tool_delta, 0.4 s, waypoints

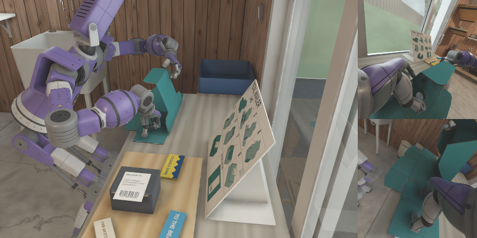R -117 646 1089, -2 100 -10, 31 10 95, 29, tips 16 16 107, 16 76 106, 6 43 74, -10 40 66. L -62 500 1355, -47 62 -62, -77 5 64, 30, tips 16 -16 107, 16 -78 108, 6 -44 74, -10 -40 66. Base. Camera 646, 0 47 88, 100 -1 0

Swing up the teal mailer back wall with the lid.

R501497516505501500505t500500501i498510506m500500500r500500500 L490565555503498506501t499500500i500502500m500500499r500500500
